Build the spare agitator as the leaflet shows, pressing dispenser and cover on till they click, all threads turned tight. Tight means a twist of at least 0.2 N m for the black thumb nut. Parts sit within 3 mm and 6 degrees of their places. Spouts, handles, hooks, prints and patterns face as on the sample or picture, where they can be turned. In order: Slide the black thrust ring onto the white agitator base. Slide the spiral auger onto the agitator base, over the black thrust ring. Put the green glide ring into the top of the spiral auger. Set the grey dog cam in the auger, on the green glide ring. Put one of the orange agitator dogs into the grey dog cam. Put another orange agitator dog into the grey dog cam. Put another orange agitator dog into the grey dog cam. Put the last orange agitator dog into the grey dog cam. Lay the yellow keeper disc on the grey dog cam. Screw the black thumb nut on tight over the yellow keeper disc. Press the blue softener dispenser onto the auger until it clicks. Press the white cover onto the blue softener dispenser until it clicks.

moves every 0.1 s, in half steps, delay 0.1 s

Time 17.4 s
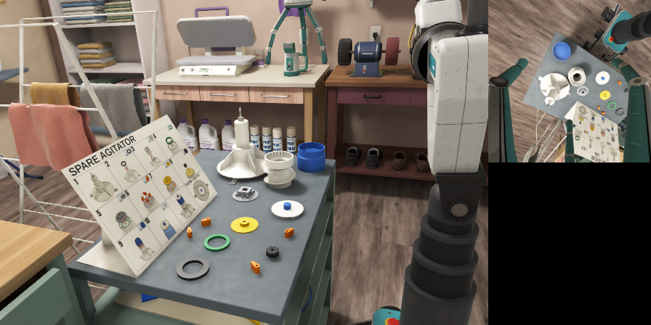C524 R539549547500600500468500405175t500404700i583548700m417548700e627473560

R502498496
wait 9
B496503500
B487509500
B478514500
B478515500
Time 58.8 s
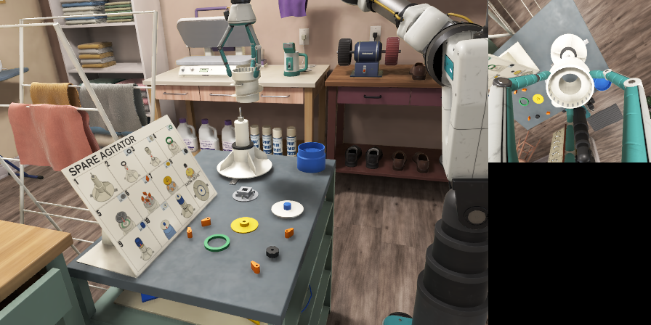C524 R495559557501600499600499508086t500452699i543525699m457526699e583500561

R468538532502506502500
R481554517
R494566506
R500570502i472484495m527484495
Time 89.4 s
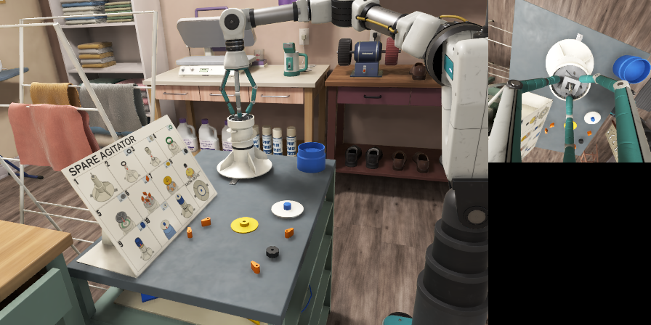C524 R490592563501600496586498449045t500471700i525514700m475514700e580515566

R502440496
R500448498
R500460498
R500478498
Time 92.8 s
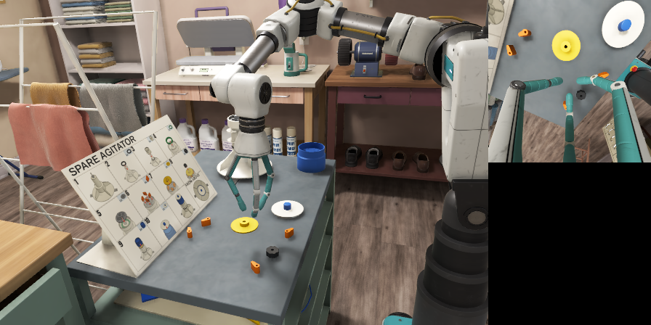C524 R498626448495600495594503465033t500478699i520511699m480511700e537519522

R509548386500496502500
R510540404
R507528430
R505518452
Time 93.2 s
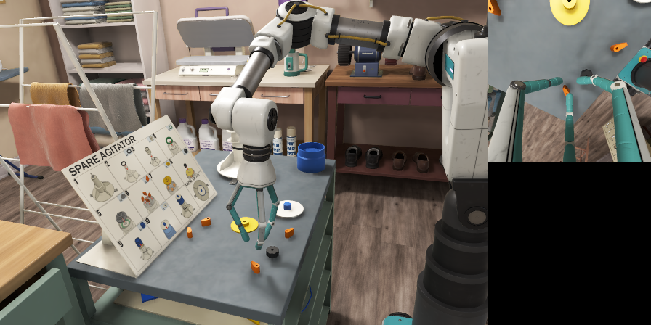C524 R499633432494600495594504467033t500478699i520511699m480511700e532522510

R502510474
R503504488
hold
hold
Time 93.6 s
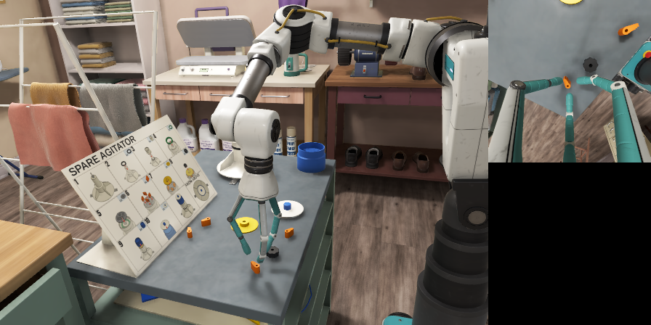C524 R499636426494600495594504467033t500478699i520511699m480511700e530524505

hold
hold
hold
hold
R500500498
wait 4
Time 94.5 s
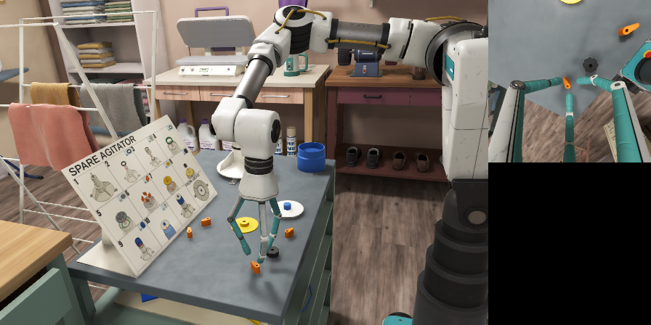C524 R499636426494600495594504467033t500478699i520511699m480511700e530524505

R502506498
R502514498
R502526498
R500530498
R500528498500500502500
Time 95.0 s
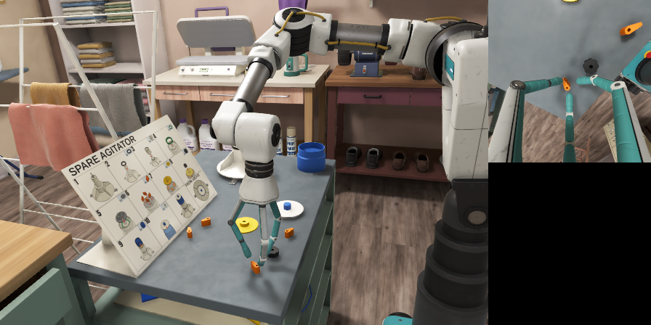C524 R499640426494600495594504467033t500478699i520511699m480511700e530527505

R500520498
R502512498
hold
hold
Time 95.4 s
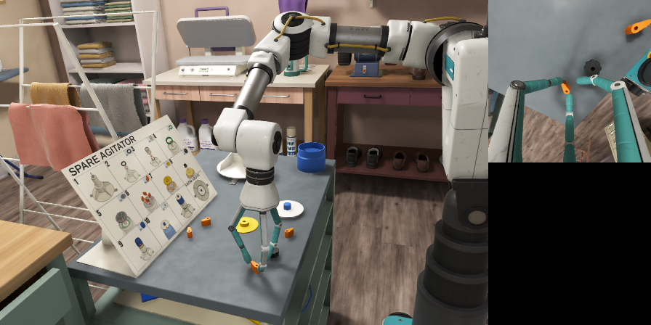C524 R499643426493600494594505467033t500478699i520511699m480511700e530528504

Rt500502500i498499500m503499500
Rt500504500i496498500m505497500
Rt500505500
Rt500499500i496498500m500499500
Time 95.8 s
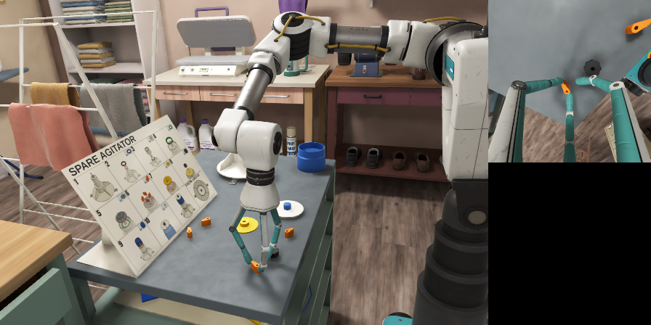C524 R499643426493600494594505467027t500480700i516510699m483511700e530528504

Ri496498500
Ri496498500
Ri496498500
Ri496498500
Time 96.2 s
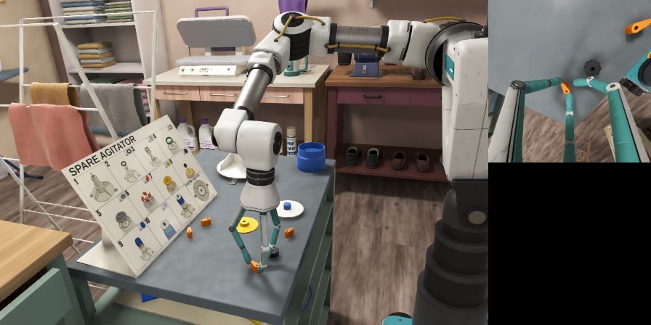C524 R499643426493600494594505467026t500478700i512507699m482510700e530528504

Ri496498500
Ri496498500
Ri496498500
Ri496497500
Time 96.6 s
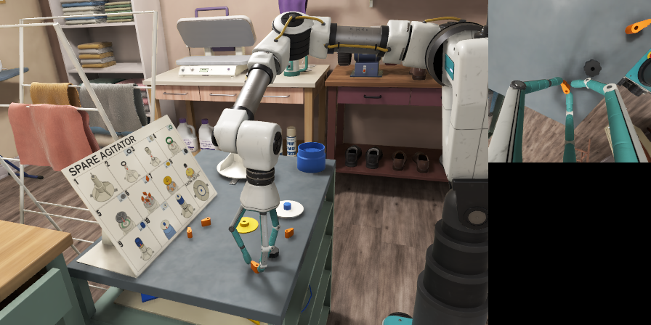C524 R499643426493600494594505467022t500478700i507505699m482510700e530528504

Ri496497500
Ri496497500
Rt500505499i497498498m507496498
Rt500506498i496498497m509495497
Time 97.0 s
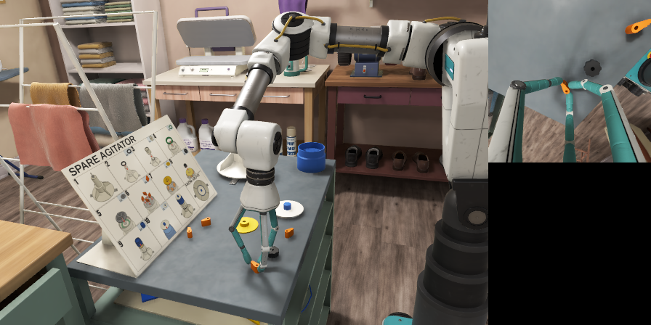C524 R499643426493600494594505467018t500478700i503501699m482510700e530528504

Rt500507498i496498497
Ri497498499m506494498
Rm505493498
Rt500504499i499499500m504494498
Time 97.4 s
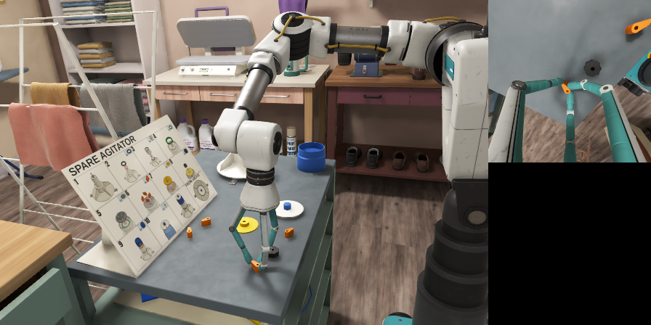C524 R499643426493600494594505467014t500480699i501501698m485511699e530528504

hold
hold
R500492498
R500484498
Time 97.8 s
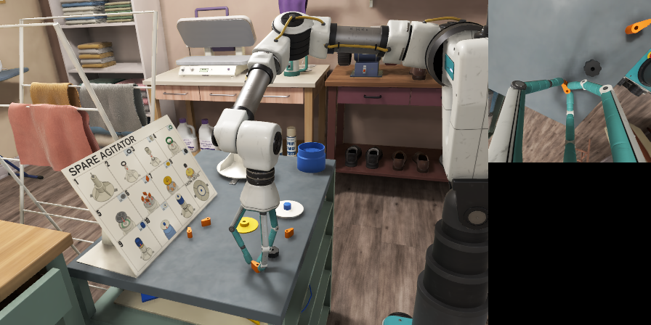C524 R499643426493600494594505467015t500479699i501501698m484510699e530528504

R500468498
R502454500
R501442512m504493498
R500436528500498500500
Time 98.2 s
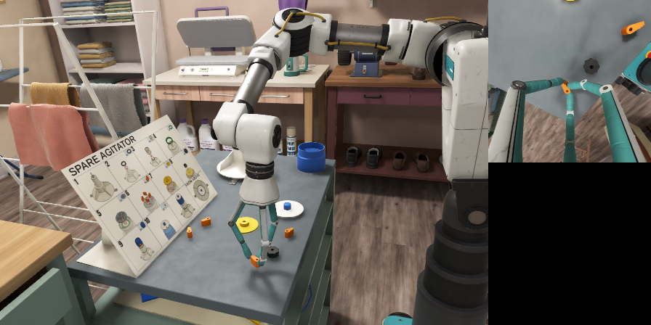C524 R499637426493600494594505467015t500479699i501501698m484510699e530524506

R498434558
R496434588
R497436612500496500500
R496438626e559470616
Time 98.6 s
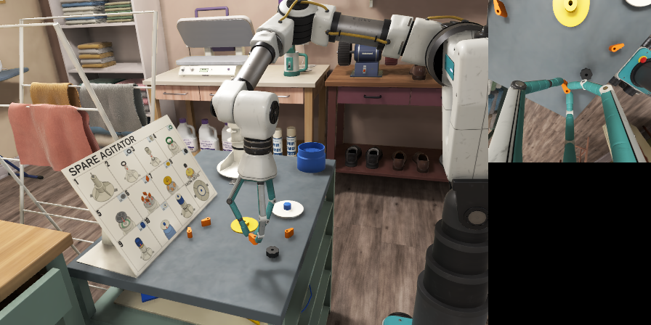C524 R498626438493600494595505468015t500479699i501501698m484510699e536518518

R497442634500494500500e565474614
R495442636500494500500e571476611
R495444636500494498500e575480607
R495442636500492498500
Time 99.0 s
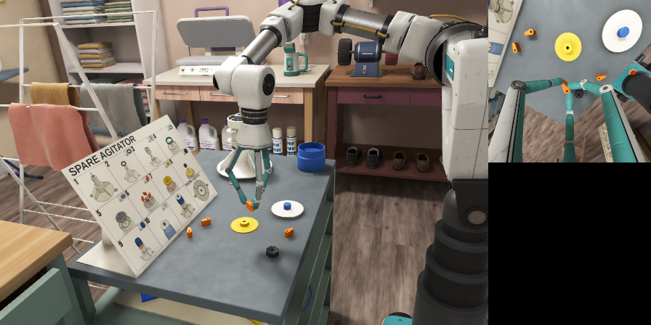C524 R498617460493600493596505471015t500479699i501501698m484510699e547514536

R495442636i498500499
R495442636500494500500
R495442634500494500500t500505499m505493498
R495442636500494500500
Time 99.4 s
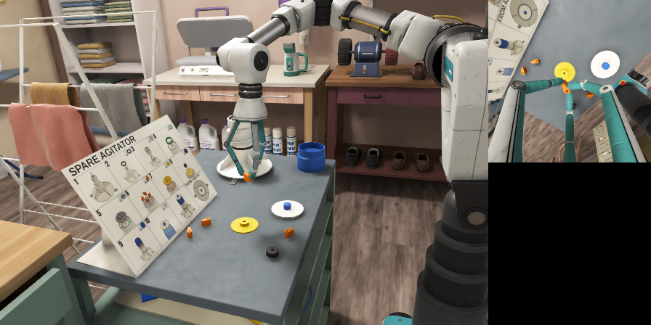C524 R497609480494600492596504474015t500479699i501501698m484510699e557513548

R495442636500492500500i498499499e582498566
R495444636e580498559
R497444634500494500500e573498549
R495442636500494500500t500506499m506493498
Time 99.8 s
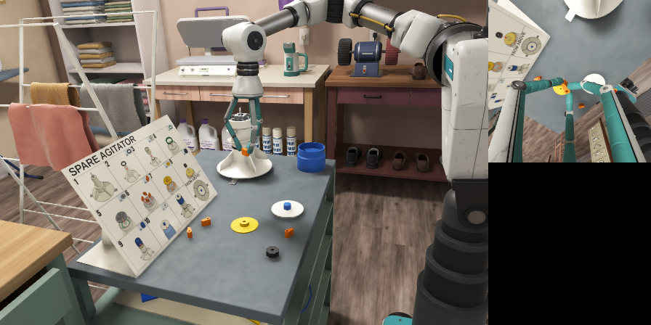C524 R496599505494599491597504478015t500479699i501501697m484509699e573512561

R495444636500494500500
R495442636500494500500
R495442636502494502500
R495442636502494502500
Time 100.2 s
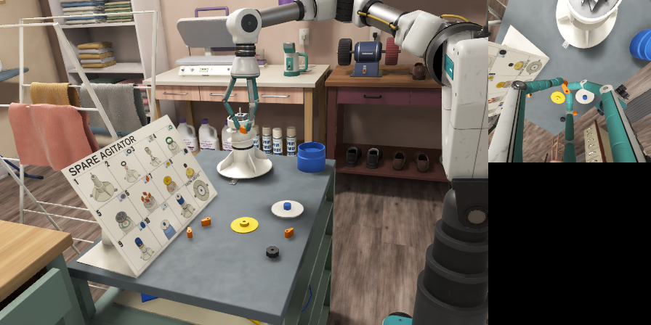C524 R495590527494599490598504481015t500480699i501501697m483510700e582513566

R495444636502494502500e531498514
R495448636500494500500
R497452636500494500500
R497458632500494500500
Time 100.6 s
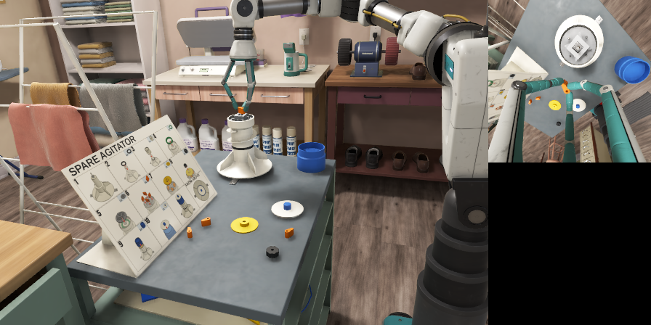C524 R494582550494599490599505485015t500480699i501501697m483510700e587513569

R496470620
R497484602
R497506572
R499524546
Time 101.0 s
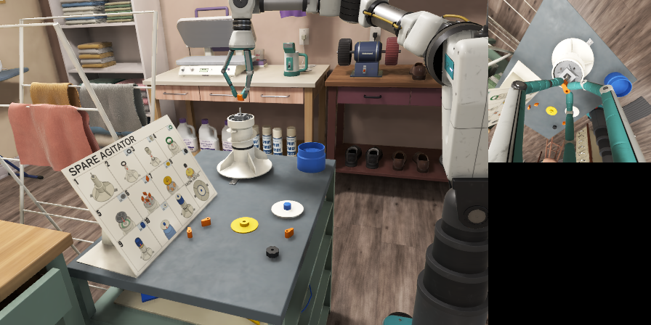C524 R493579568494599489599505487015t500480699i501501697m483510700e587514569

R500540524
R501548510
R502546500502500500500
R502538496
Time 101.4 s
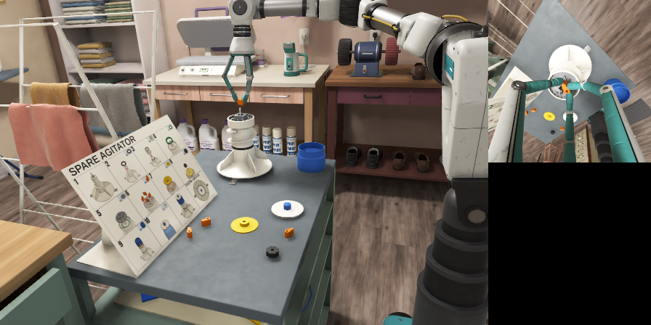C524 R493586571494599490599505487015t500480699i501501697m483510700e587518570

R502522496i499499500
hold
hold
hold
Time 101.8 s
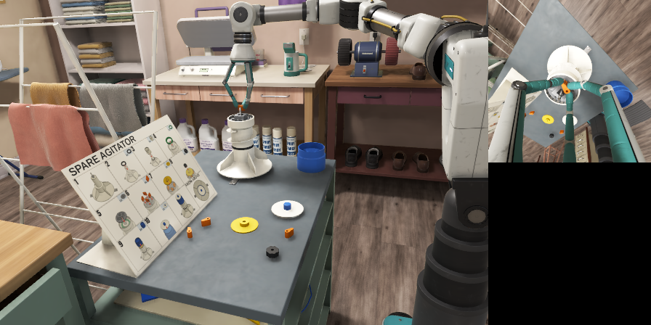C524 R493590571494599490599505487015t500479699i501501698m483510700e587519570

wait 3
R500494496
hold
hold
R502498496500498502500
R504502496500496502500
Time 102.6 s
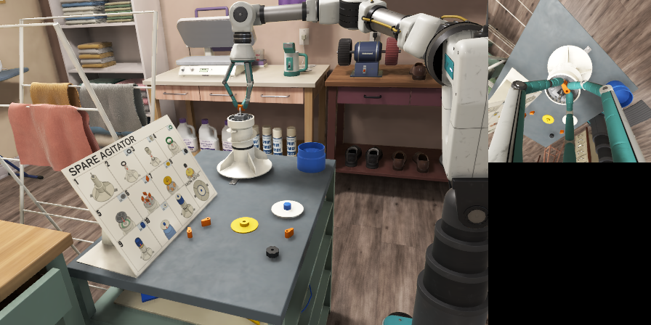C524 R493589571494599490599505487015t500479699i501501698m483510700e587519570

R504504498498494504500
R504506498498494504500
R502508498
R502510496
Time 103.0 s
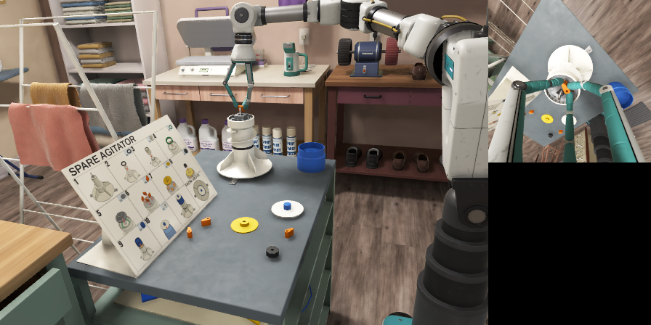C524 R493590571493599489599506489015t500479699i501501698m483510700e588520571

R502510496e496504498
R502510498e498504500
R502510498e496500498
R502510496e496506500
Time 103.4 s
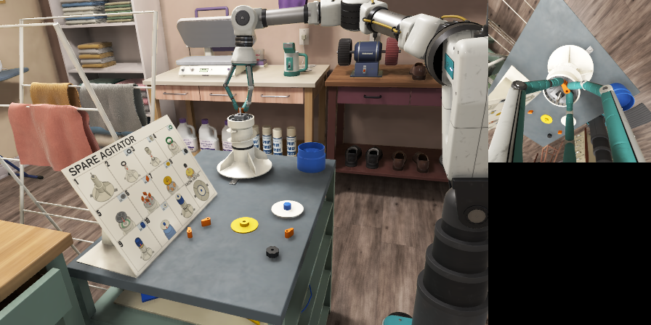C524 R493592571492599489599507490015t500479699i501501698m483510700e588520571

R500506496
R500502496
hold
hold
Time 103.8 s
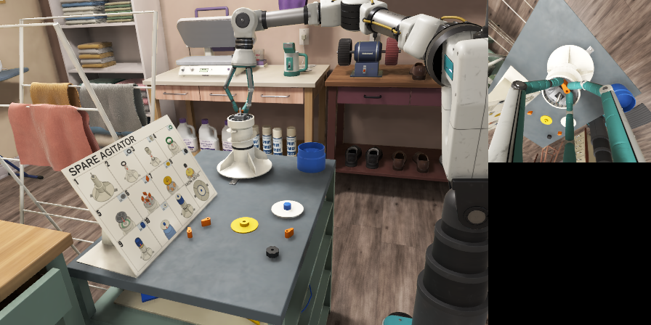C524 R493594571492599489599507490015t500479699i501501698m484510700e588520571

hold
R500498500500492500500t500505499i499499500m505494498
R500498500500486500500t500502500i499500500m502498500
R500496502500482500500t500499500i501500500m499500500
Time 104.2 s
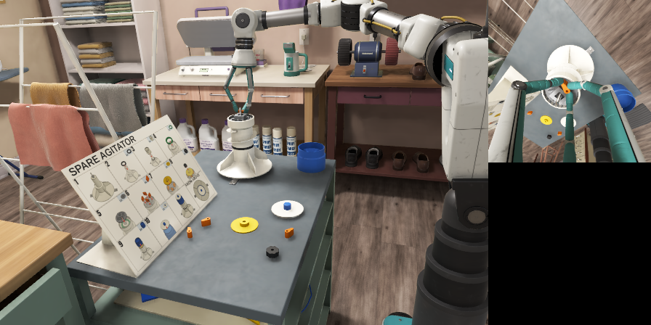C524 R493594571492599489599507492015t500479700i501501698m484510700e588520571

R500496502500484500500t500499500i501501500m499501500
R500496500500488500500t500498500i502501500m498501500
R500496498500492500500t500498500i503502500m498501500
R500490496t500495500i507504500m496502500
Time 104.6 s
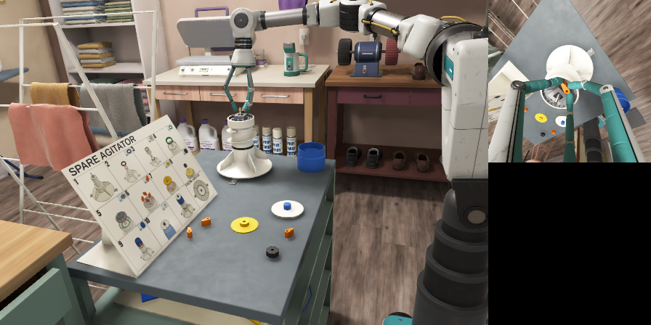C524 R493594572493599488600507500018t500478700i502501698m482511700e587521571

R502484498t500497500i512507501m497501500
R502472498502498500500t500500499i514508501m500500499
R502462498t500503500
R500452496i506503501
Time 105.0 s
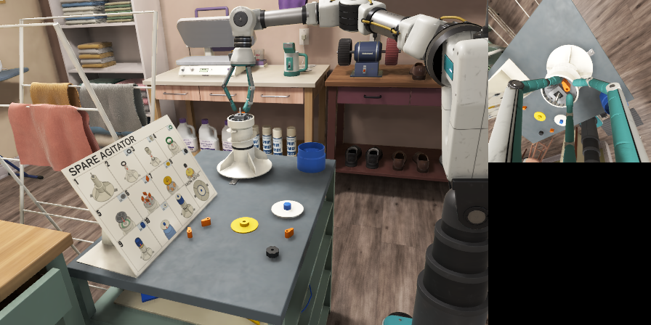C524 R493592572494599488600507502033t500475699i516509699m479512700e587520570

R502446496500500500500
R502454496i501501500
R502464498
hold
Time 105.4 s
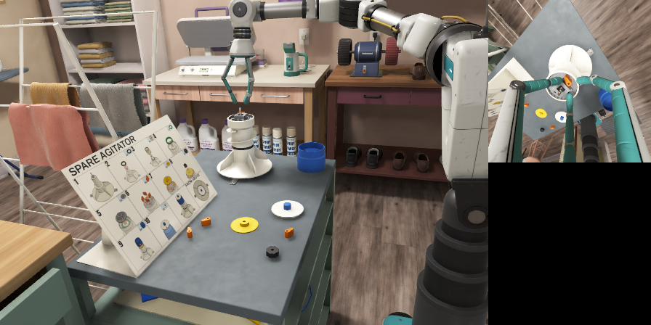C524 R493584572494599488600507502034t500477700i520511700m480512699e587517569

hold
R502494496
R502496496
hold
hold
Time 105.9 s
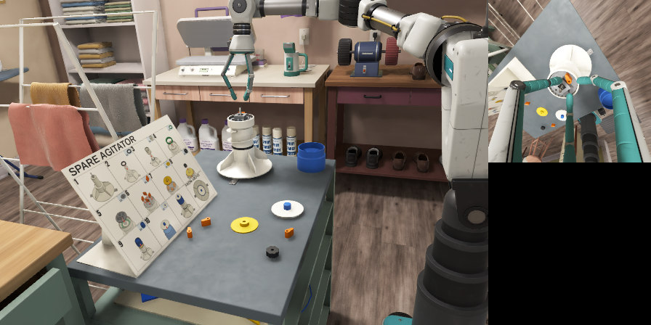C524 R492583572494599488600507502034t500477700i520512699m480512699e586517569

R502496498502498500500t500498500i502501500m498501500
R502492498502494500500t500497500i503501500m497501500
R504490498504486500500t500495500i505503500m495503500
R504488498506478500500t500498500i502501500m498501500
R504490498510470499500t500494500i506503500m495503500
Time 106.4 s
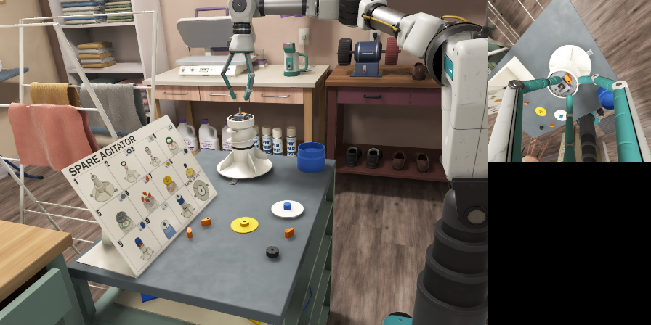C524 R493582572494599489600507506042t500472700i524514699m476514699e586516569

R504490498512464499500t500494500i506503500m494503500
R502496496512458497500i505503500m495503500
R502502496512456497500
R502508496512458497500
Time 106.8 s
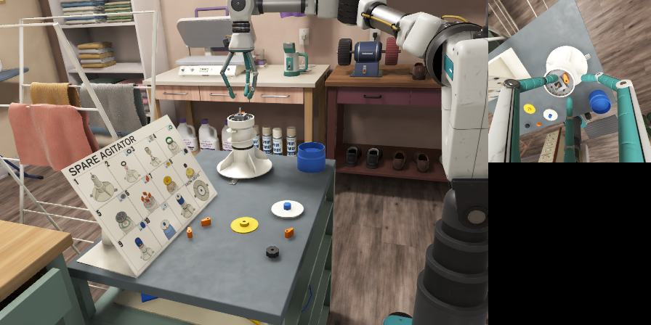C524 R493581573497600494596505527055t500466700i530517699m471517699e585515568

R502510496510464497500
R502514496508472497500
R502520496506480496500e490500495
R502530496e496508500
